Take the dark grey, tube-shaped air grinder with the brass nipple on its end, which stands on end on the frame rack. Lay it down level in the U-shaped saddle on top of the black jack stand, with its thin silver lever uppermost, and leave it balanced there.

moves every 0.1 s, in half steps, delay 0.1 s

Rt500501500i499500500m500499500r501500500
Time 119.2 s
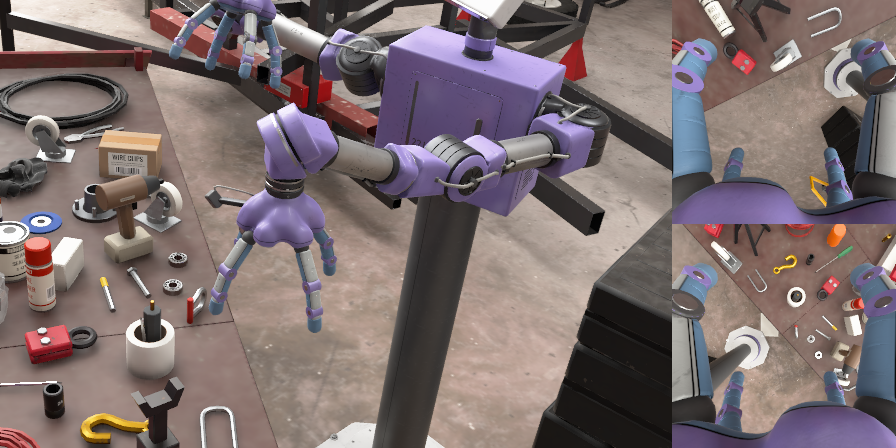C531 R465658661482590460460531587195t500390679i609500679m500609679r391500679 L500700534500600500440500580195t500610679i610500679m500390679r390500679

R497504497t500512500i488500500m500488500r512500500
R494510490500502497500
R486524475499504490500t500510500i489500500m500489500r511500500
R477538461500506484500t500506499i490500499m500490499r510500499
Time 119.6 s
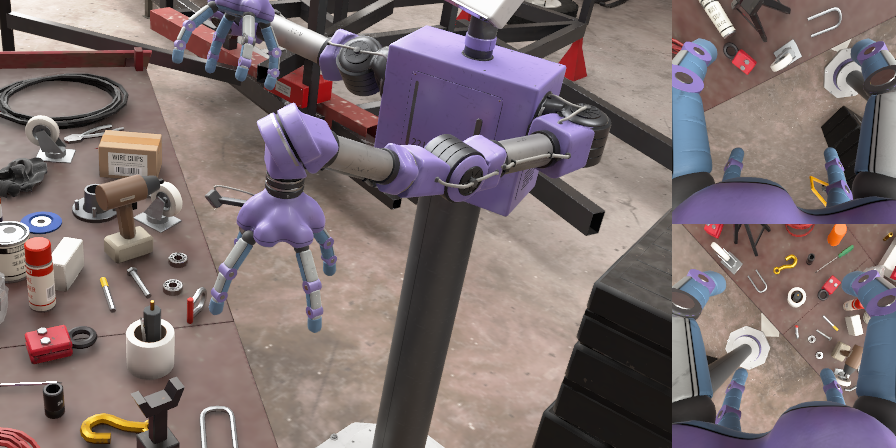C531 R463661657486591460464533587173t500403679i596500679m500596679r404500679 L500700534500600500440500580195t500610679i610500679m500390679r390500679

R470550450499508477500t500505500i489500500m500489500r511500500
R469560442498510473500t500505500i489500500m500489500r511500500
R466566437496512471500t500507500i488500500m500488500r512500500
R462574432494514468500t500508500i489500500m500489500r511500500
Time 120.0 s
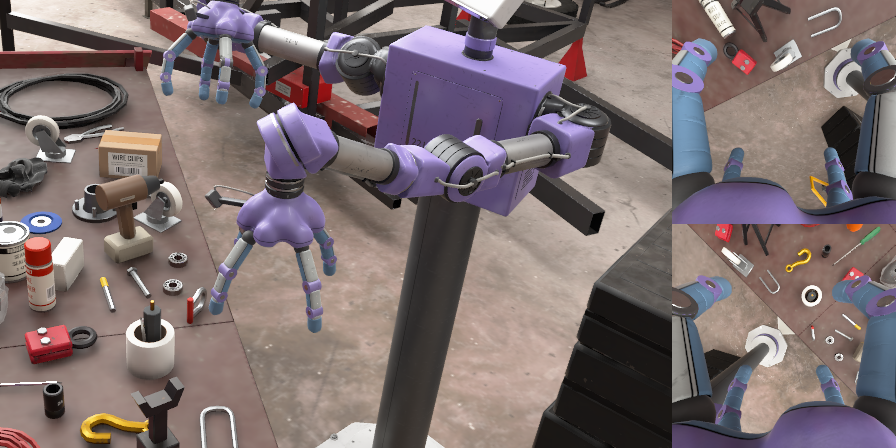C531 R457672647499591460475539589155t500409679i584500679m500584679r416500679 L500700534500600500440500580195t500610679i610500679m500390679r390500679

R460578432491518468500t500509500i489500500m500489500r511500500
R461578436489520469500t500509500i488500500m500488500r512500500
R463574439488520471500t500509500i488500500m500488500r512500500
R463576439488522471500t500509500i488500500m500488500r512500500
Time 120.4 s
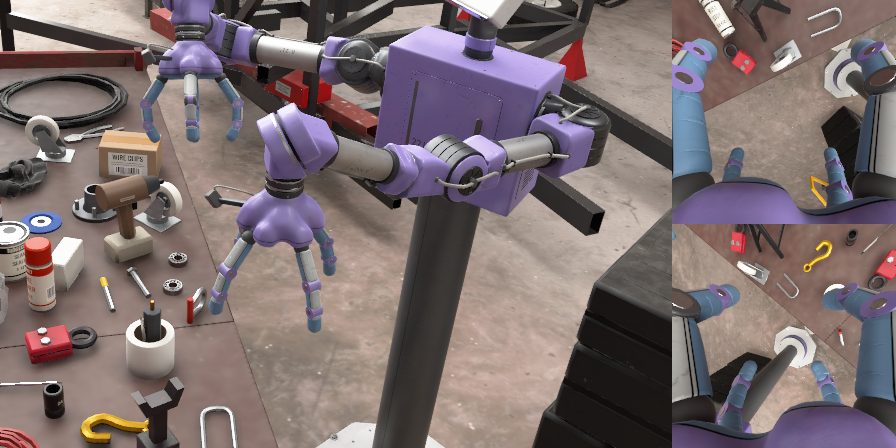C531 R450689633515587453497548588130t500420679i570500679m500570679r430500679 L500700534500600500440500580195t500610679i610500679m500390679r390500679

R463578439487526469500t500509500i488500500m500488500r512500500
R466582439485528471500t500509500i489500500m500489500r511500500
R467584444484530472500t500511500i495500500m500495500r505500500
R469584445484532472500t500512500i496500500m500496500r504500500
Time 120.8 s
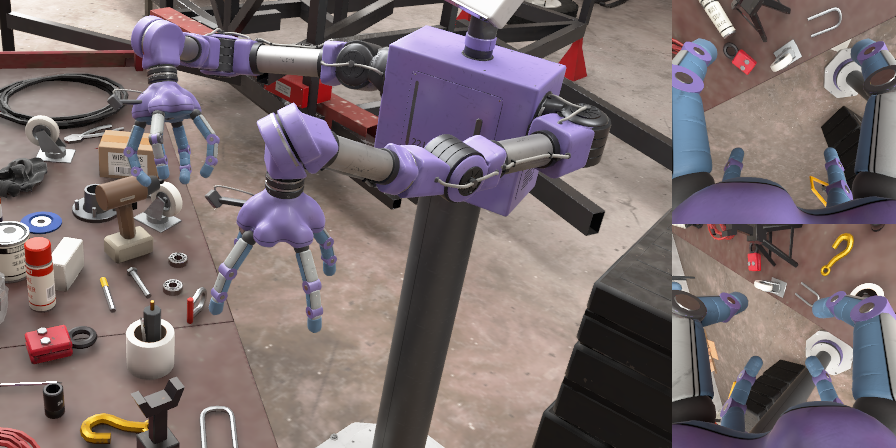C531 R442709620524577440529553580104t500434679i558500679m500558679r442500679 L500700534500600500440500580195t500610679i610500679m500390679r390500679

R474584451482534473500t500512500
R481584453482534473500t500502500i493500499m500493499r507500499
R484576463482534476500t500508498i483500496m500483496r517500496
R487570469483534477500t500504499i494500499m500494499r506500499
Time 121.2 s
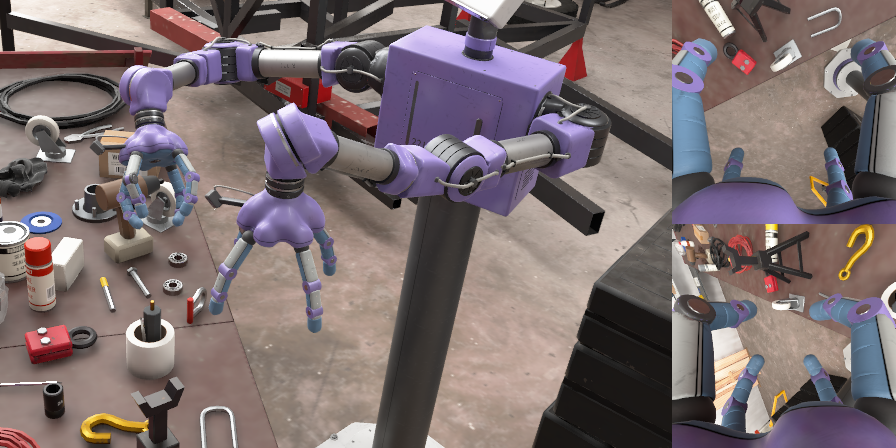C531 R439724611522565428554554565090t500441679i551500678m500551678r449500678 L500700534500600500440500580195t500610679i610500679m500390679r390500679

R490564477485534479500t500503500i504500501m500504501r496500501
R493556482484532482500
R492546491487530485500i507500501m500507501r493500501
R496540495488526486500
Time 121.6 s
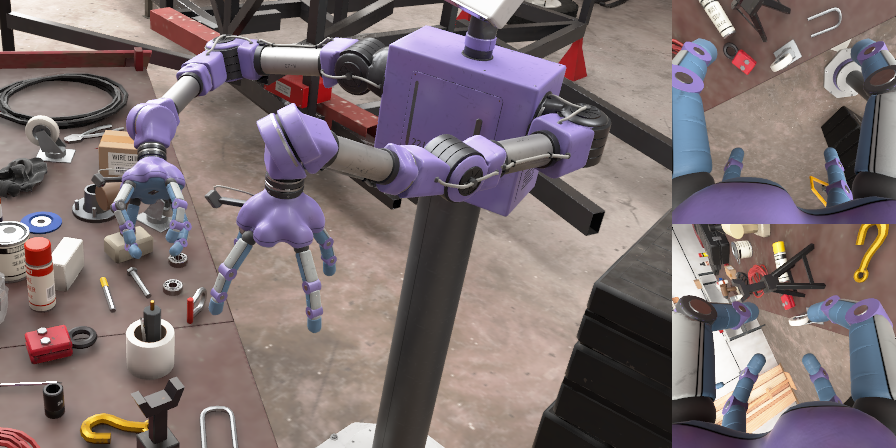C531 R436736608513555417574550545090t500444679i554500679m500554679r446500679 L500700534500600500440500580195t500610679i610500679m500390679r390500679

R497538497490526488500
R496542501491530487500
R494542505490532485500
R497538508490532485500
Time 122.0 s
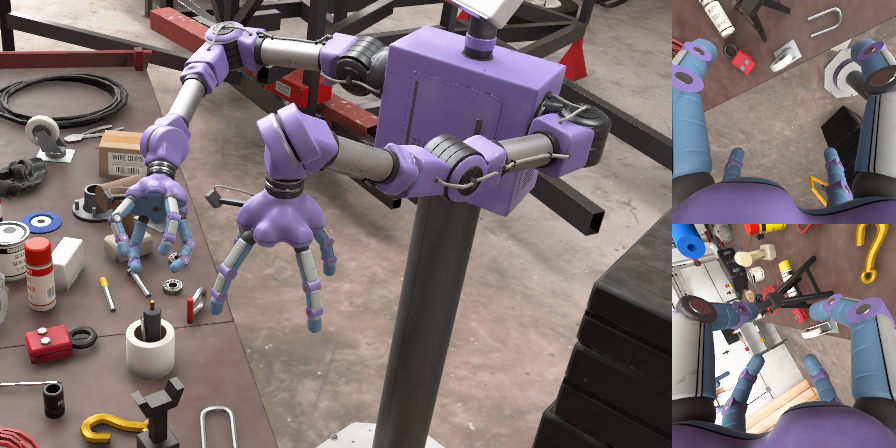C531 R435744608500548412586544524091t500444679i556500679m500556679r444500679 L500700534500600500440500580195t500610679i610500679m500390679r390500679

R498528507491526489500
R500518506496518493500
R498512504498516494500
R497512508499516496500
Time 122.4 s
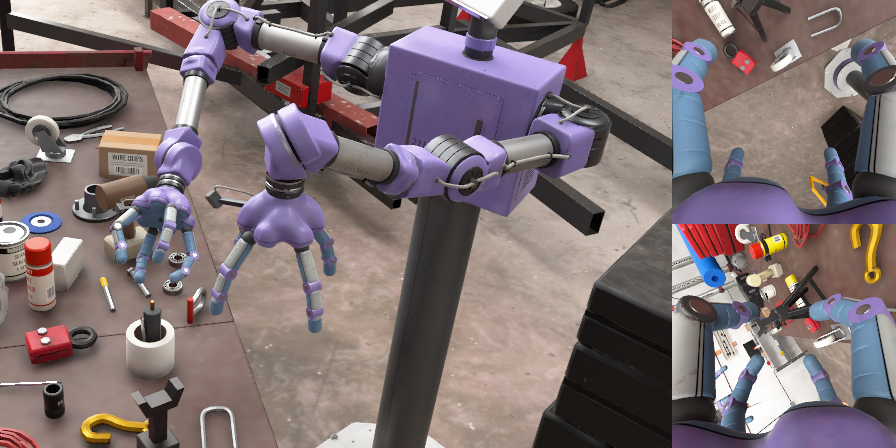C531 R434749609489544411592538507091t500444679i556500679m500556679r444500679 L500700534500600500440500580195t500610679i610500679m500390679r390500679

R498512510499514496500
R498512510499514496500
R498510510498514494500
R499510508498514494500
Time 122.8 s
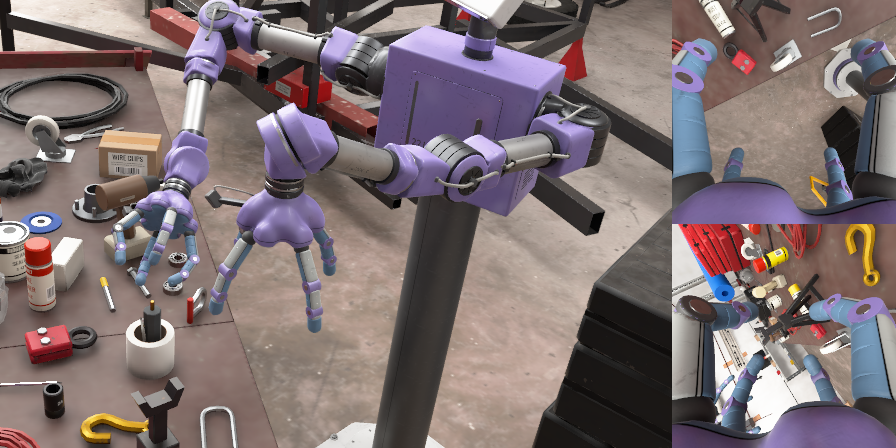C531 R433751611482543412594535499091t500444679i556500679m500556679r444500679 L500700534500600500440500580195t500610679i610500679m500390679r390500679

R499516514496522490500
R500526524495536485500
R502532530496544483500
R503530531496548480500
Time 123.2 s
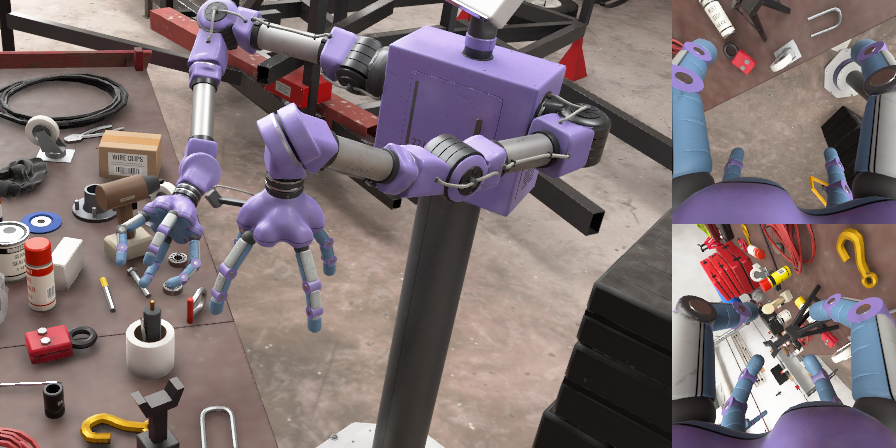C531 R432756616467543416594526476091t500444679i556500679m500556679r444500679 L500700534500600500440500580195t500610679i610500679m500390679r390500679

R505528530497550479500
R506524529499550477500
R509520526502548477500
R508516525503548476500
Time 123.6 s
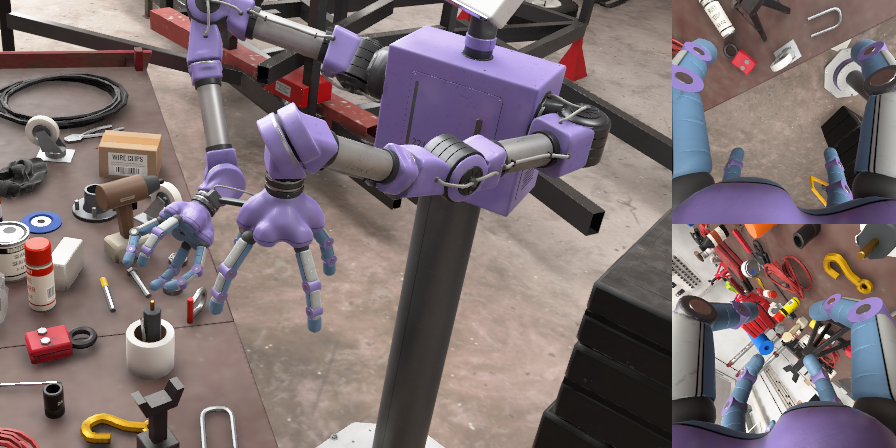C531 R433762622447549430583510445091t500444679i556500679m500556679r444500679 L500700534500600500440500580195t500610679i610500679m500390679r390500679

R508514522503546476500
R509512516504544478500
R508512512506544476500
R506514510507542478500
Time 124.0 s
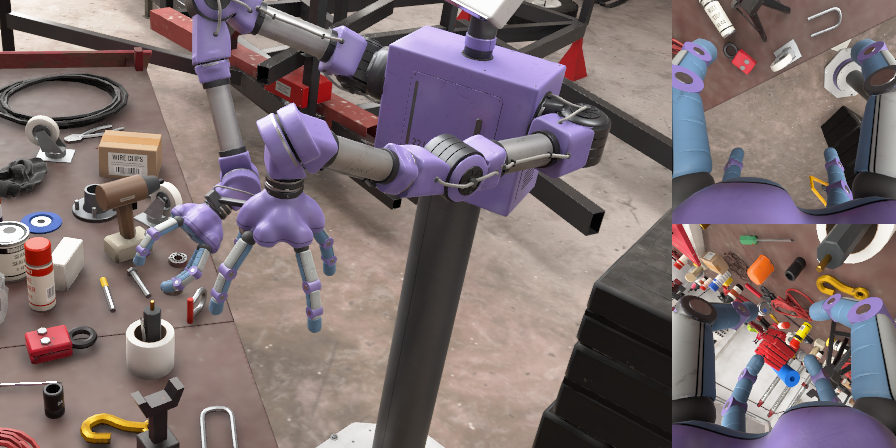C531 R435766627437562453559498419091t500444679i556500679m500556679r444500679 L500700534500600500440500580195t500610679i610500679m500390679r390500679

R505516506509542477500
R507518505510542478500
R507522502514546480500
R510528494521552485500
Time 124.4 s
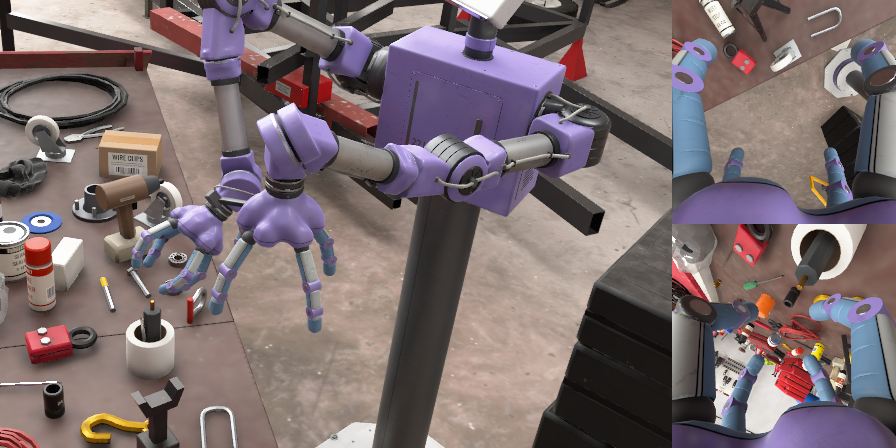C531 R435769631441574467540492409091t500444679i556500679m500556679r444500679 L500700534500600500440500580195t500610679i610500679m500390679r390500679

R517530486529558488500
R521530479537558497500
R523530472546556508500
R526534469553560512500
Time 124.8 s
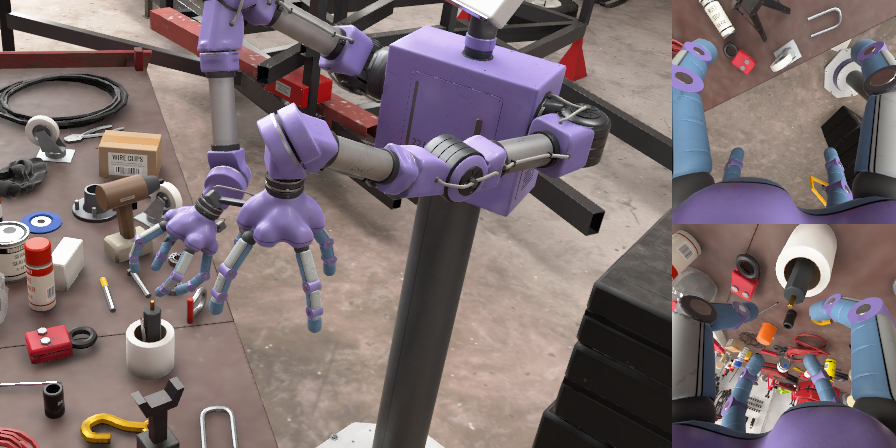C531 R436774634453586480519488403091t500444679i556500679m500556679r444500679 L500700534500600500440500580195t500610679i610500679m500390679r390500679

R527528461557554520500
R530524458559550526500
R530524455560552527500
R529526457
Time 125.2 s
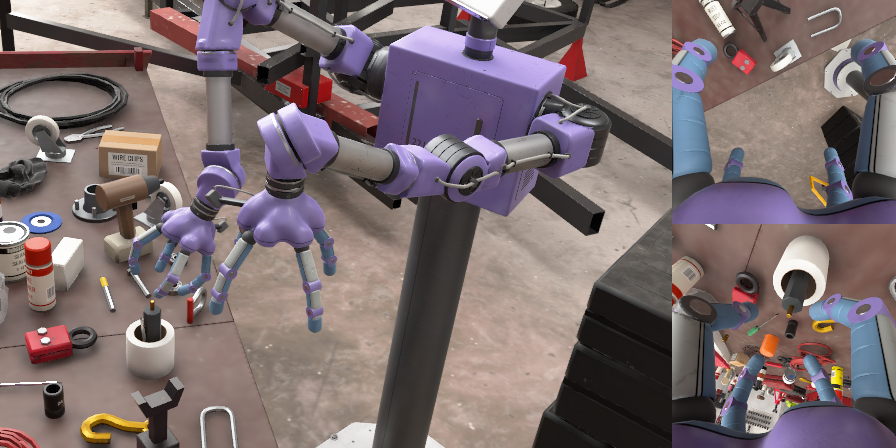C531 R436775634455588482516488402091t500444679i556500679m500556679r444500679 L500700534500600500440500580195t500610679i610500679m500390679r390500679

hold
hold
R500500500500500500500
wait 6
R498500501
R497498500
R496496501500498500500
R496496501
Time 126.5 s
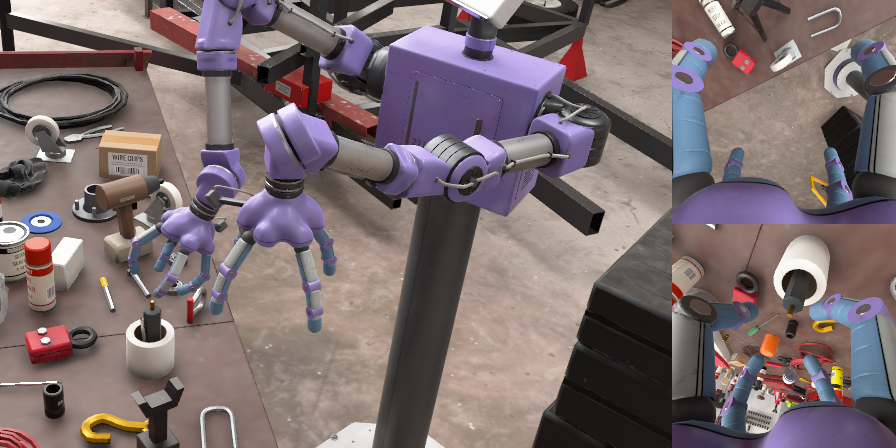C531 R435774635455588482517488402091t500444679i556500679m500556679r444500679 L500700534500600500440500580195t500610679i610500679m500390679r390500679

R494496502500496503500
R491494502
R491492502500496503500
R490492504
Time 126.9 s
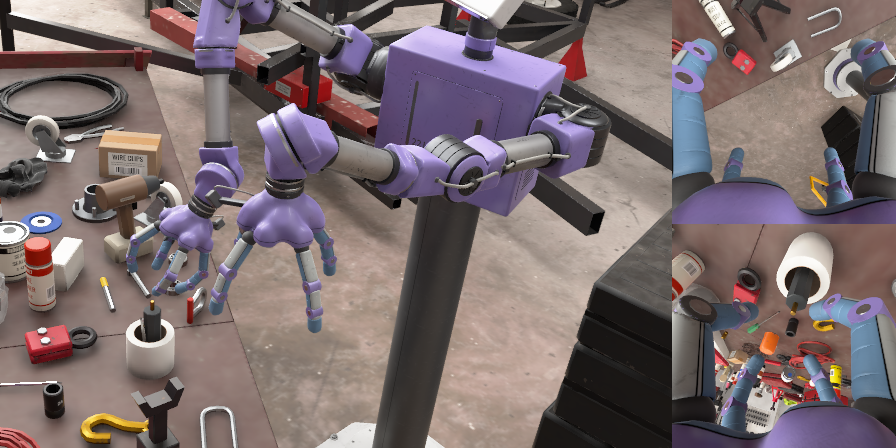C531 R434773635454587481519488402091t500444679i556500679m500556679r444500679 L500700534500600500440500580195t500610679i610500679m500390679r390500679

R490492504500496503500
R490492504500494503500
R488492505500494503500
R487490503500494503500
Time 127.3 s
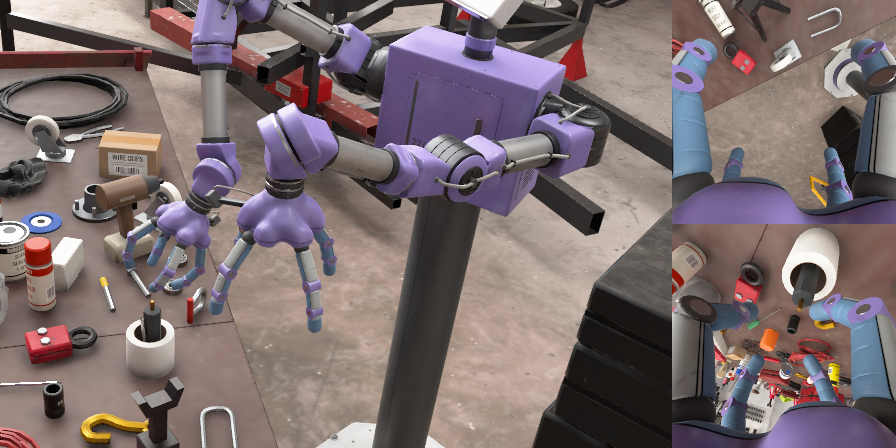C531 R431771636453586479523489403091t500444679i556500679m500556679r444500679 L500700534500600500440500580195t500610679i610500679m500390679r390500679

R487490503500494503500
R485490505498492504500
R487490506498492504500
R487488506500492506500
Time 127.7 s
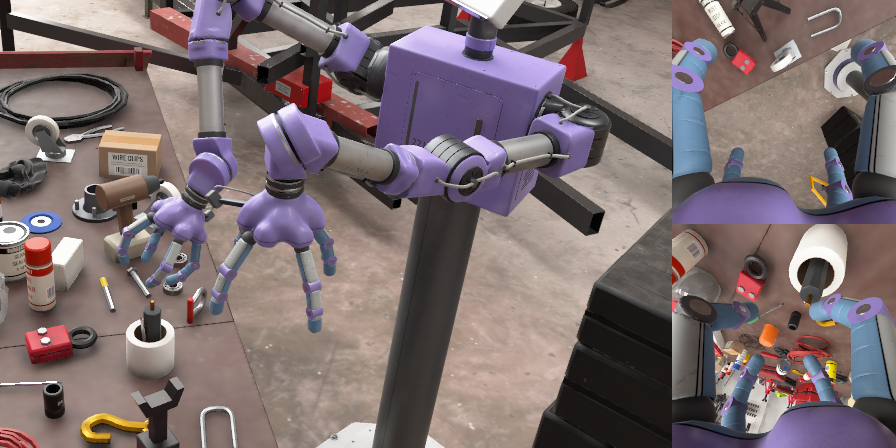C531 R428769637453585476528489405091t500444679i556500679m500556679r444500679 L500700534500600500440500580195t500610679i610500679m500390679r390500679

R488488505501492504500
R487488506500492506500
R487490506498492504500
R488490505500492506500
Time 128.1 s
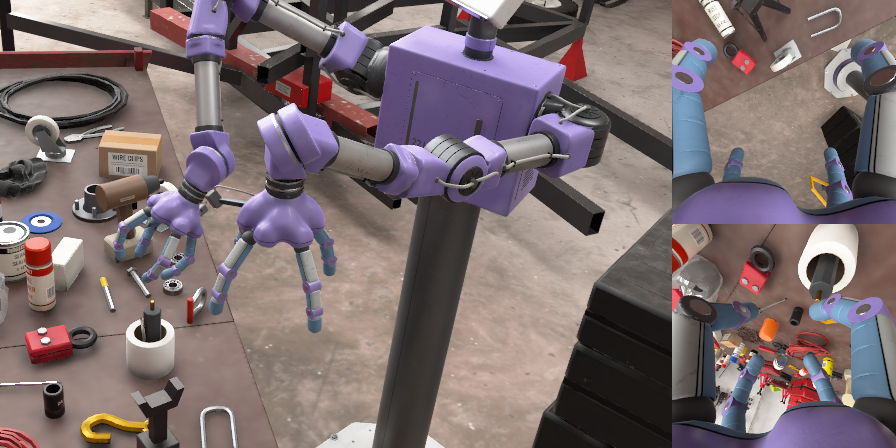C531 R426767638451583473534490407091t500444679i556500679m500556679r444500679 L500700534500600500440500580195t500610679i610500679m500390679r390500679

R487490503500492506500
R490490504500490506500
R490490504500490506500
R491490505501490507500
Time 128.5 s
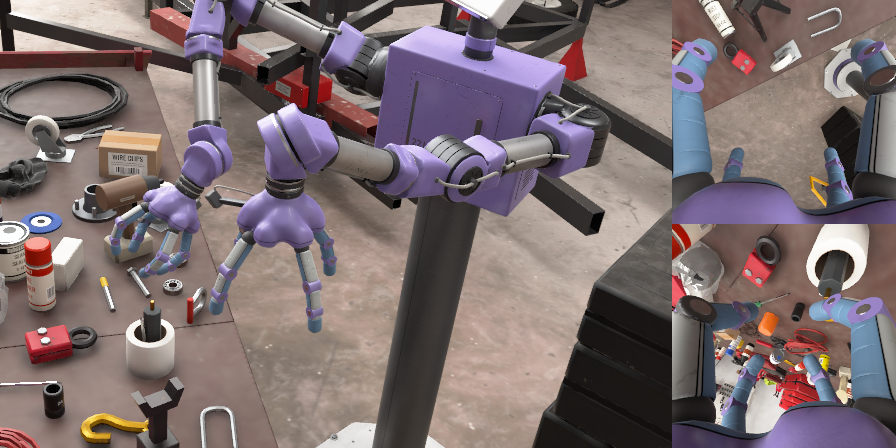C531 R423764638450581470541491409091t500444679i556500679m500556679r444500679 L500700534500600500440500580195t500610679i610500679m500390679r390500679

R491490502499490508500
R491492502499490508500
R493492501499490508500
R494492500501490507500
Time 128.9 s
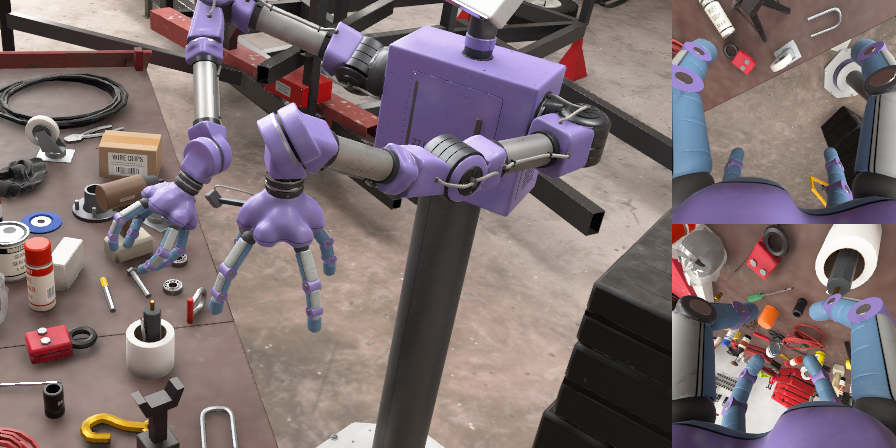C531 R422762639448578466548494413091t500444679i556500679m500556679r444500679 L500700534500600500440500580195t500610679i610500679m500390679r390500679

R497492497500488506500
R497494497499488508500
R500494497499490508500
R500492494499490508500
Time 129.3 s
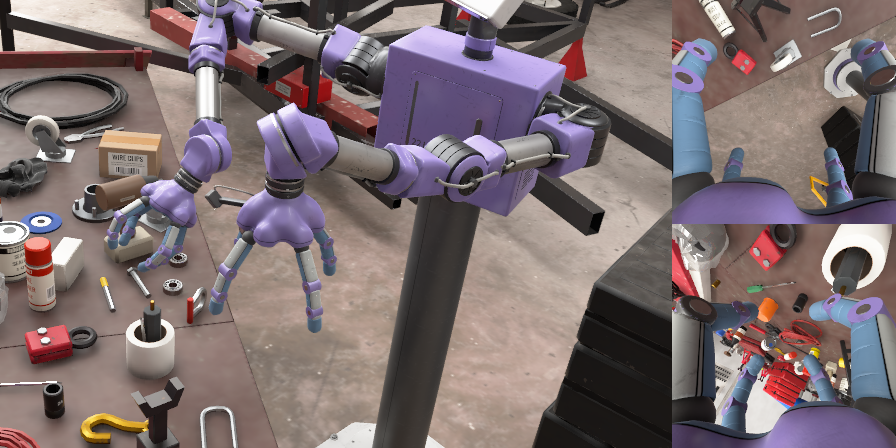C531 R421760638447575462556498417091t500444679i556500679m500556679r444500679 L500700534500600500440500580195t500610679i610500679m500390679r390500679

R502492493499490508500
R503494492499488508500
R504494489501488510500
R505492488501488510500
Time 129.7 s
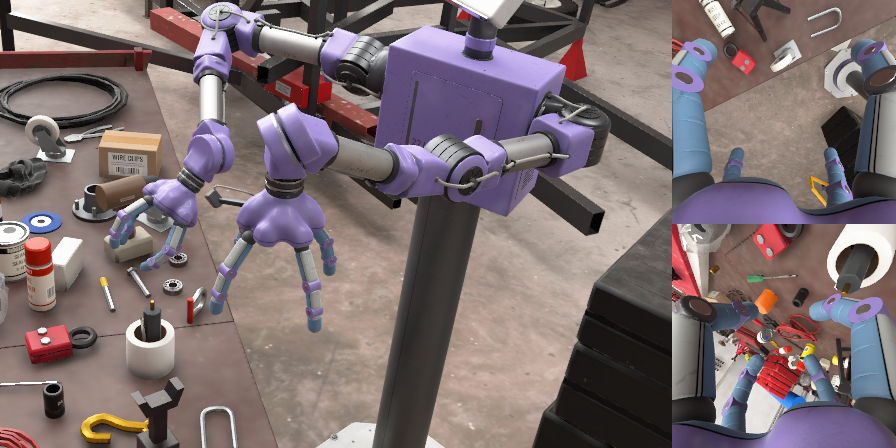C531 R422759636445573458562502422091t500444679i556500679m500556679r444500679 L500700534500600500440500580195t500610679i610500679m500390679r390500679

R507492486501490507500
R510492484501490507500
R511492482502490509500
R511492480502488509500
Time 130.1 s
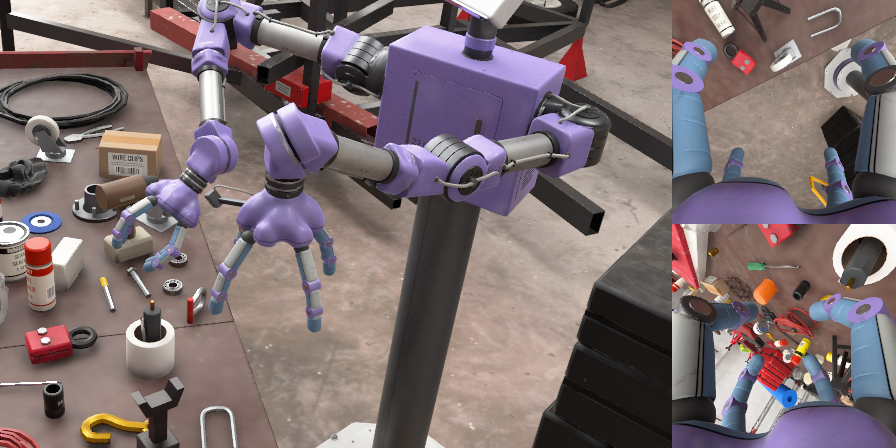C531 R423757633444569455568506427091t500444679i556500679m500556679r444500679 L500700534500600500440500580195t500610679i610500679m500390679r390500679

R510492481502490509500
R510492481502490509500
R511490480501492507500
R508490482501496504500
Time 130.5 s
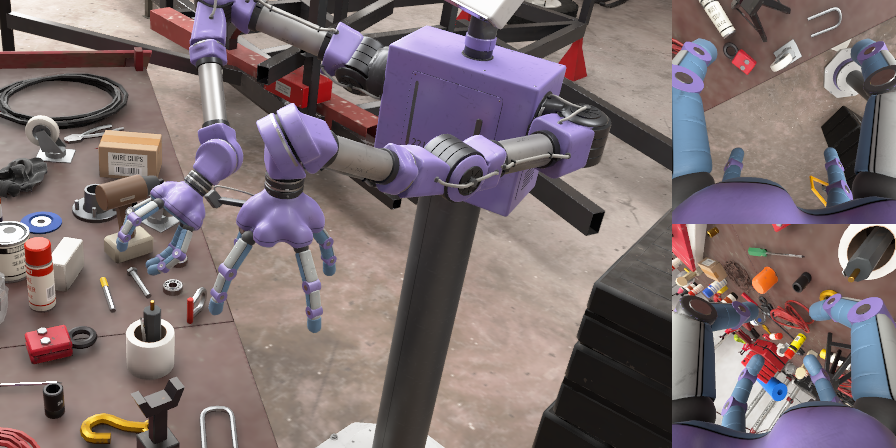C531 R426755628443566451572512432091t500444679i556500679m500556679r444500679 L500700534500600500440500580195t500610679i610500679m500390679r390500679

R505494485501498504500
R504498486501500504500
R501500492500506503500
R499502496500510500500
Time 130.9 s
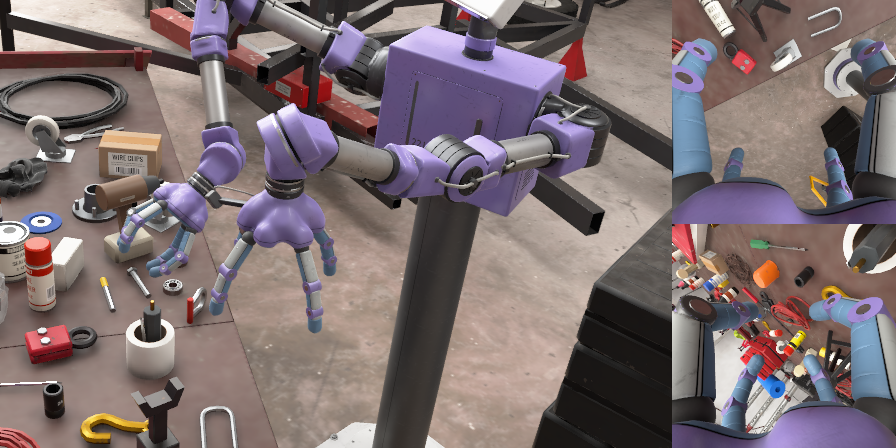C531 R426754626441565452571513431091t500444679i556500679m500556679r444500679 L500700534500600500440500580195t500610679i610500679m500390679r390500679

R496506498499514498500
R493512504498518494500
R492516507498522494500
R495518510499524493500
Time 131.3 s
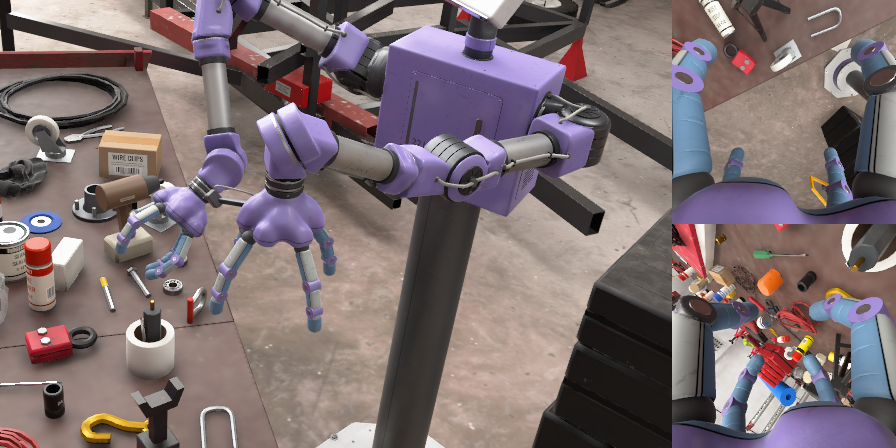C531 R425757627437566458562510423091t500444679i556500679m500556679r444500679 L500700534500600500440500580195t500610679i610500679m500390679r390500679

R498520510498526491500
R498522510498526491500
R499524511498526491500
R504524510499526490500
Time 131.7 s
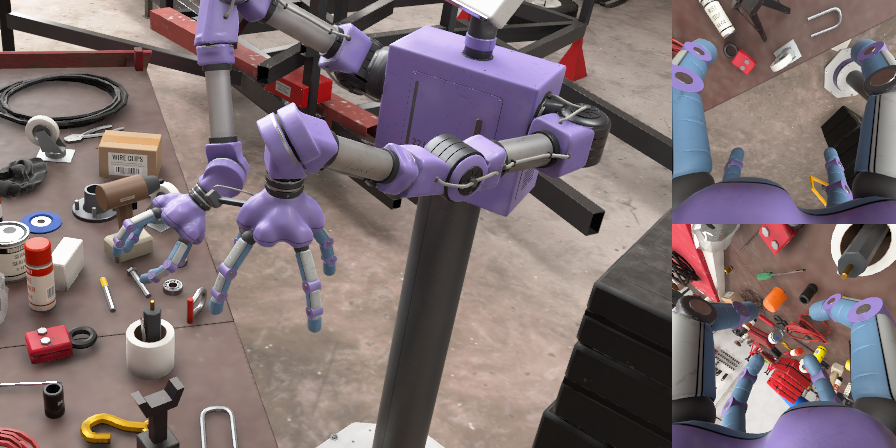C531 R424761629435569469548505412091t500444679i556500679m500556679r444500679 L500700534500600500440500580195t500610679i610500679m500390679r390500679

R506522510499526490500
R508520509499524490500
R511520506501524492500
R514520504502524493500
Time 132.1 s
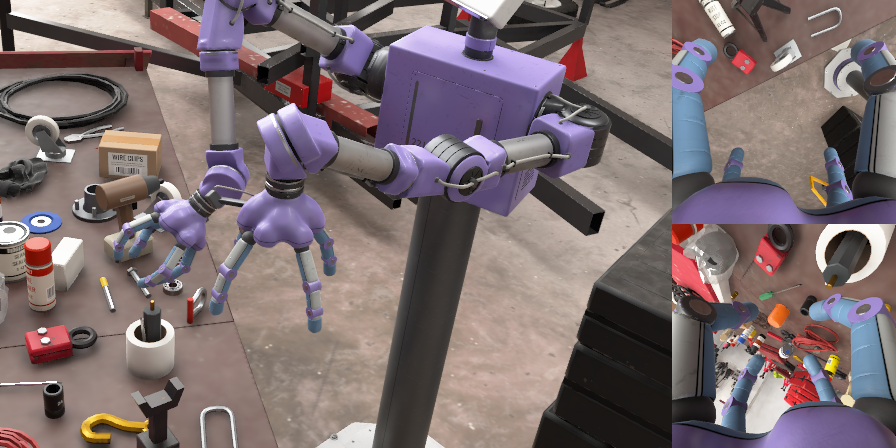C531 R426766632437574477533499406091t500444679i556500679m500556679r444500679 L500700534500600500440500580195t500610679i610500679m500390679r390500679

R518520500505524496500
R519520497507524499500
R520518493510526499500
R522516489513528502500
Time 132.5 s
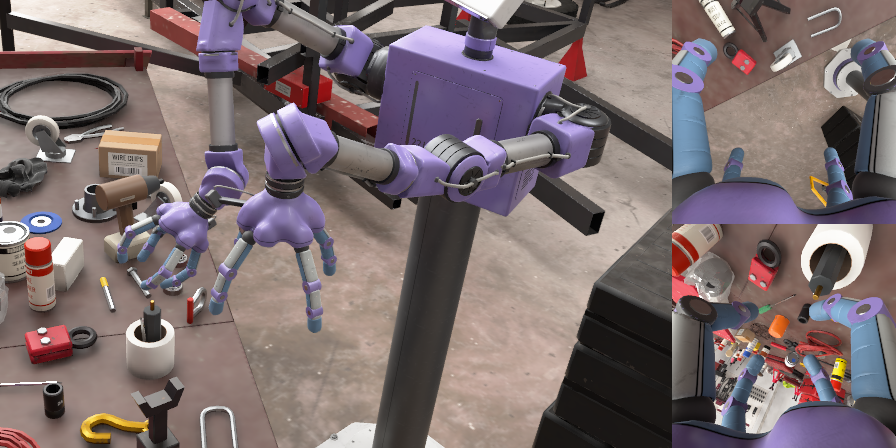C531 R428769634441578480525494403091t500444679i556500679m500556679r444500679 L500700534500600500440500580195t500610679i610500679m500390679r390500679

R526518488514530501500
R527518485517530504500
R530518482518530506500
R528516481521528509500
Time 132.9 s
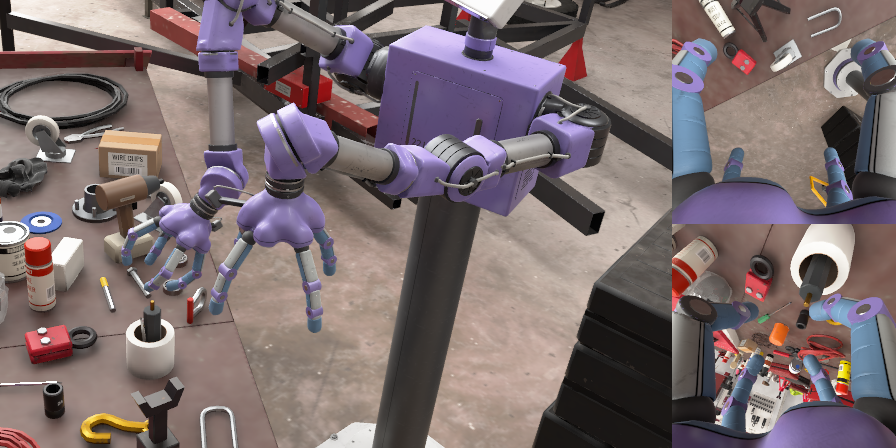C531 R431771635446582482516489402091t500444679i556500679m500556679r444500679 L500700534500600500440500580195t500610679i610500679m500390679r390500679

R529516478522530510500
R534518478523532509500
R530514474526530515500
R527512474529528515500
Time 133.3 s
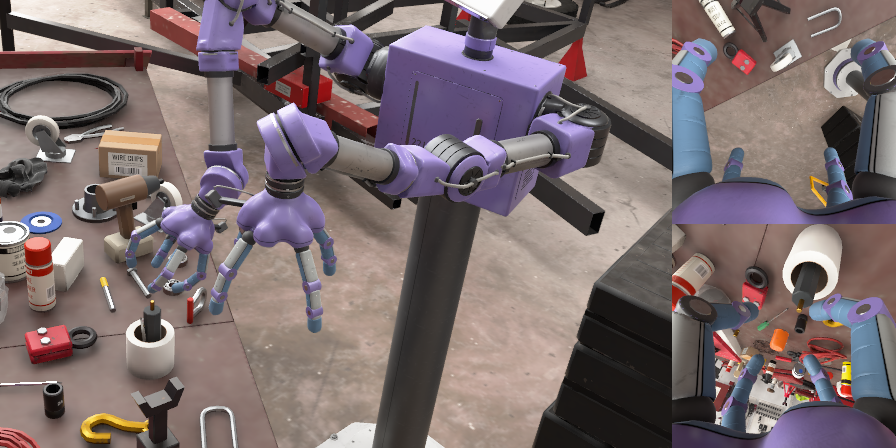C531 R433773636449584483512487402091t500444679i556500679m500556679r444500679 L500700534500600500440500580195t500610679i610500679m500390679r390500679

R530514474
R532514473529530515500
R535514473
R535514473529532515500
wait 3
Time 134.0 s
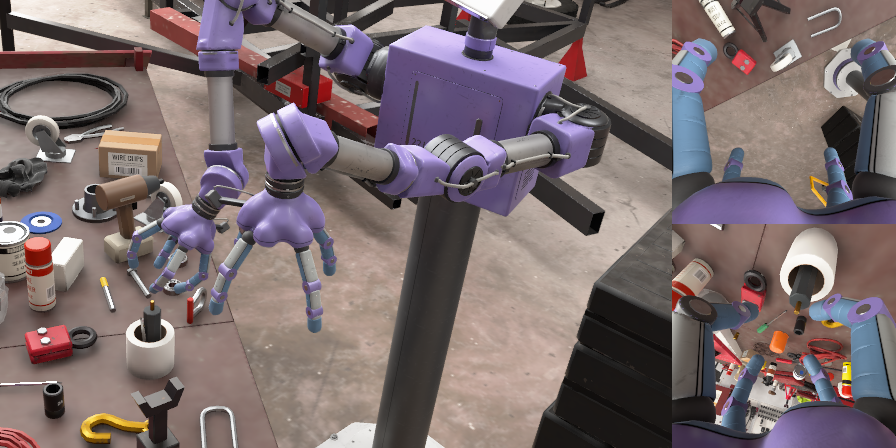C531 R434773636450585483509486401091t500444679i556500679m500556679r444500679 L500700534500600500440500580195t500610679i610500679m500390679r390500679

R520510475519524516500
R517506480505520512500
R514502483495516507500
R506500489493508504500
R499496493487502498500
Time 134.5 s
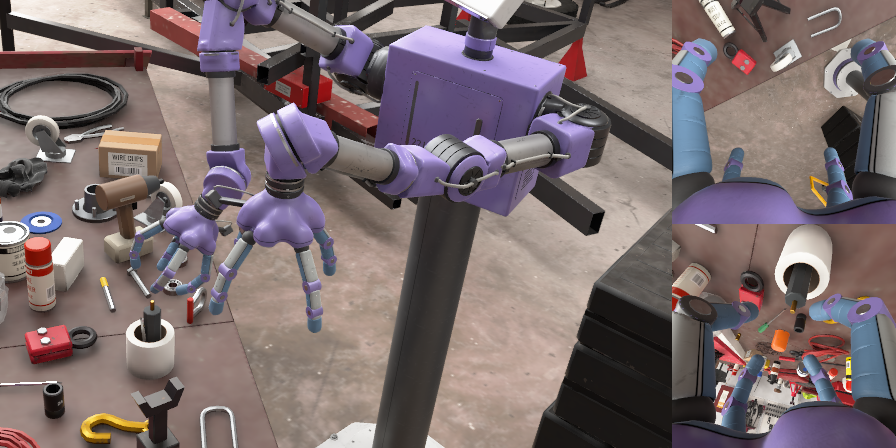C531 R435773635449584479505479402091t500444679i556500679m500556679r444500679 L500700534500600500440500580195t500610679i610500679m500390679r390500679

R497496500485498492500
R492494507484494487500
R494494508484494487500
R495496507487494488500
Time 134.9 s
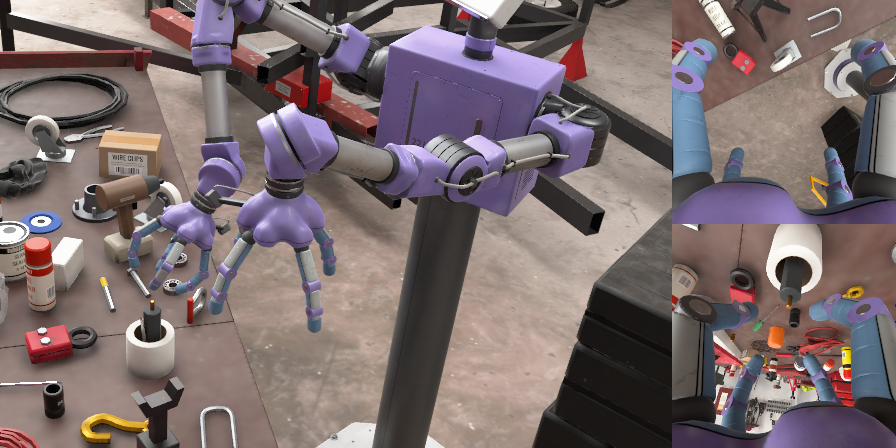C531 R434772635456585470505469405091t500444679i556500679m500556679r444500679 L500700534500600500440500580195t500610679i610500679m500390679r390500679

R494496505487494488500
R494496505488496486500
R494496505490496488500
R497498503492496488500
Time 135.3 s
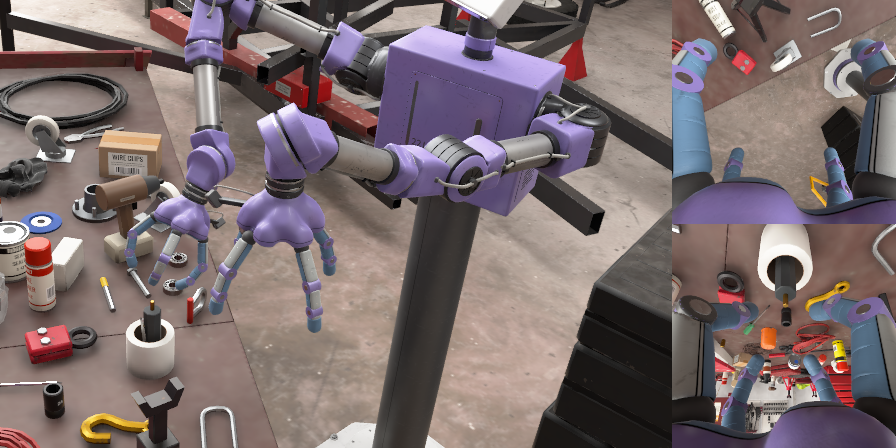C531 R434771636465586462505461408091t500444679i556500679m500556679r444500679 L500700534500600500440500580195t500610679i610500679m500390679r390500679

R497498503494496490500
R497498503494496490500
R498500501495498491500
hold
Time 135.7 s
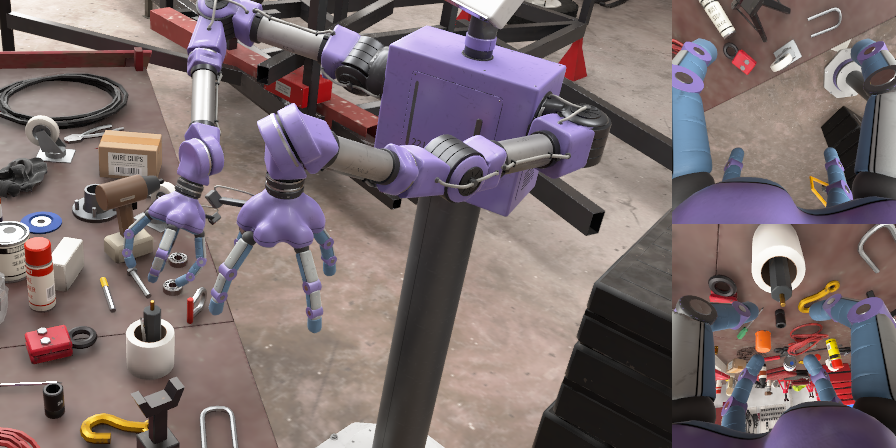C531 R433771636473586458504457410091t500444679i556500679m500556679r444500679 L500700534500600500440500580195t500610679i610500679m500390679r390500679

R500500497499498498500
R499500498499498498500
hold
R500500500
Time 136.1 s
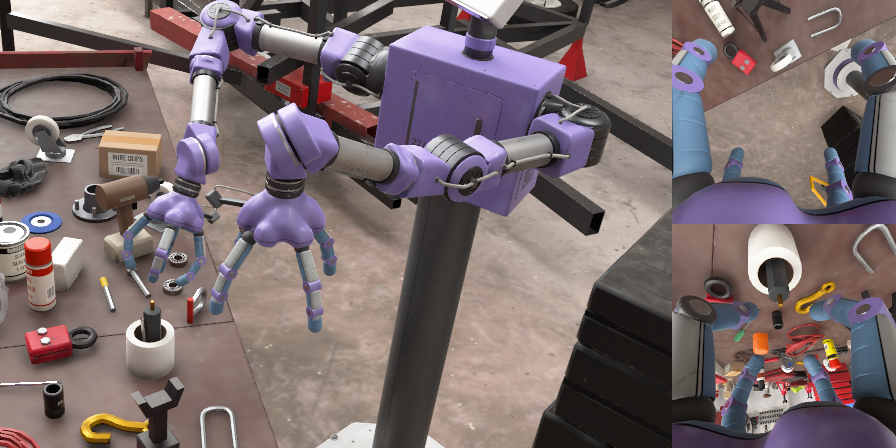C531 R433771636474586457505456410091t500444679i556500679m500556679r444500679 L500700534500600500440500580195t500610679i610500679m500390679r390500679

hold
hold
hold
R500500500497510500500
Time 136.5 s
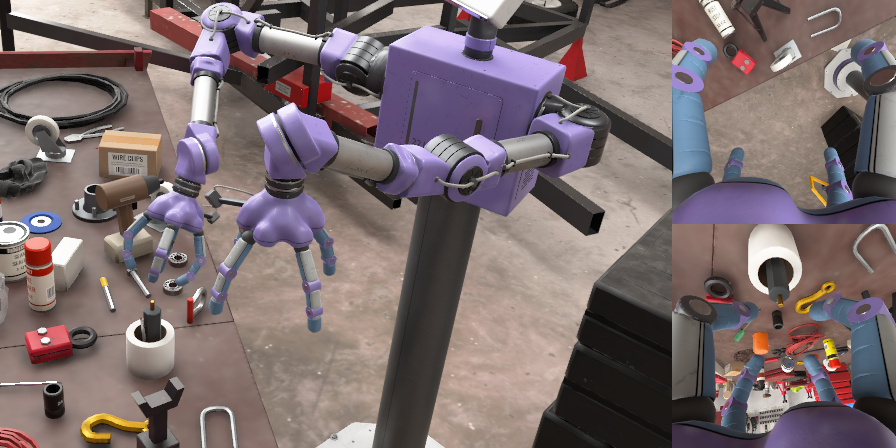C531 R433771636474586457504456410091t500444679i556500679m500556679r444500679 L500700534500600500440500580195t500610679i610500679m500390679r390500679

R500500500494518500500
R502500499494520500500
R502500499496522501500
R502502499492530497500
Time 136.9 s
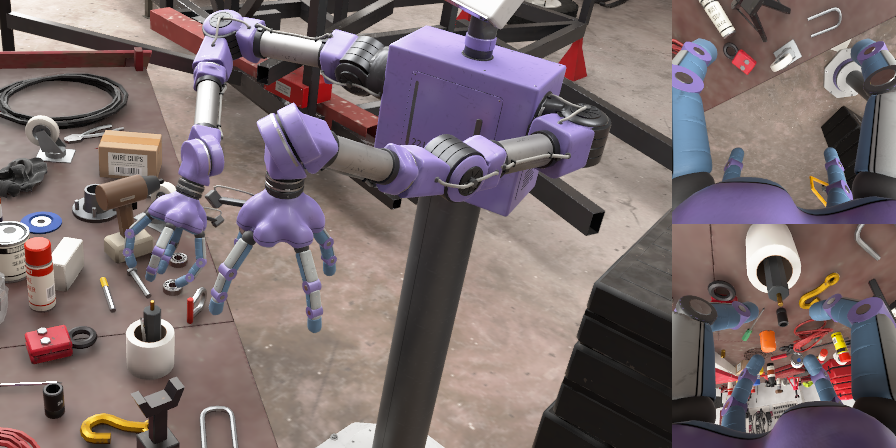C531 R433771636469585457493453412091t500444679i556500679m500556679r444500679 L500700534500600500440500580195t500610679i610500679m500390679r390500679

R505504496483544493500
R505504496477550488500
R503504497474550485500
R504504499476550481500
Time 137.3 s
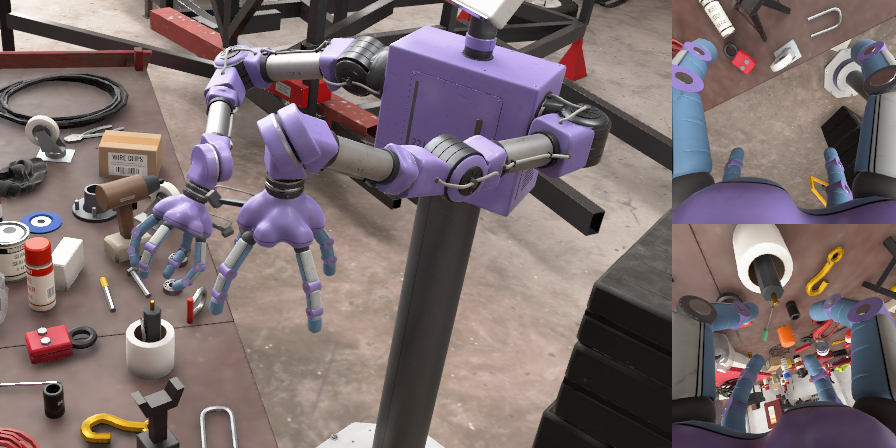C531 R434771636462582457461443427091t500444679i556500679m500556679r444500679 L500700534500600500440500580195t500610679i610500679m500390679r390500679

R506506498477548480500
R505506496479546481500
R506508495481544482500
R509508495486542483500
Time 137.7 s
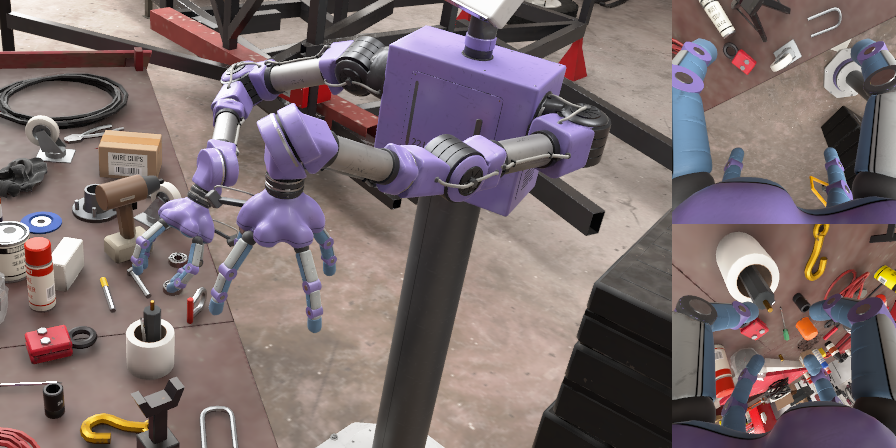C531 R435773635459581458432442455091t500444679i556500679m500556679r444500679 L500700534500600500440500580195t500610679i610500679m500390679r390500679

R510508494488540486500
R509510492492538491500
R508510493496536495500
R508510493502532499500
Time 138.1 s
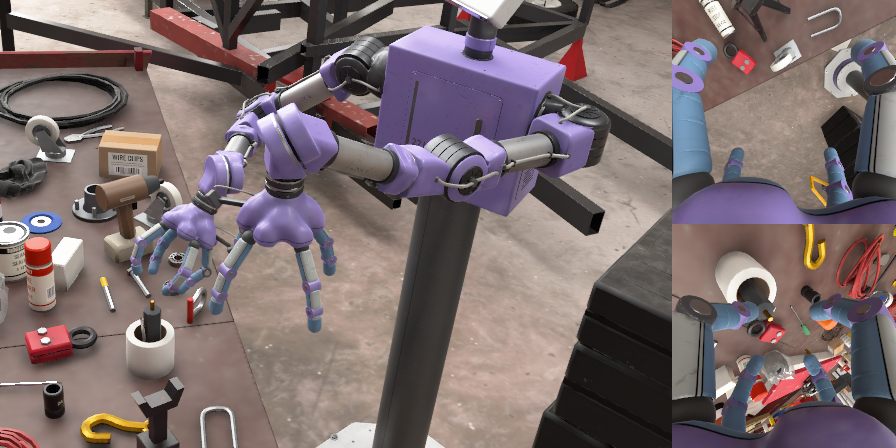C531 R437775634454582465419446480091t500444679i556500679m500556679r444500679 L500700534500600500440500580195t500610679i610500679m500390679r390500679

R508508493507528502500
R508508493511526504500
R508506493514526507500
R506506492515526505500
